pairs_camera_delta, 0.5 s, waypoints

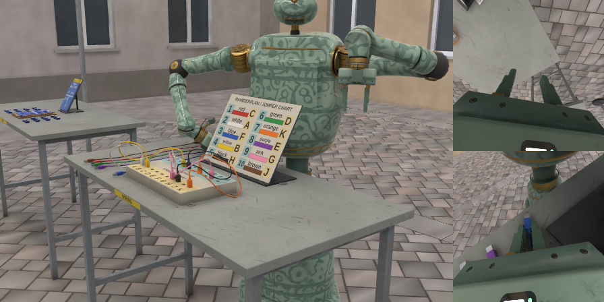R 4 0 2185, 84 49 22, 11 24 -96, 14. L 400 -134 1553, -4 100 9, 97 6 -24, 50. Base. Camera 1395, -1 -97 -24

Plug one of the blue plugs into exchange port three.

R: position x=-35 y=-80 z=-8 rotation rx=-5.3 ry=-3.6 rz=+9.1 grip=-14 | L: position x=+0 y=+0 z=+0 | base forward=+0 left=+0 turn_left=+0.0
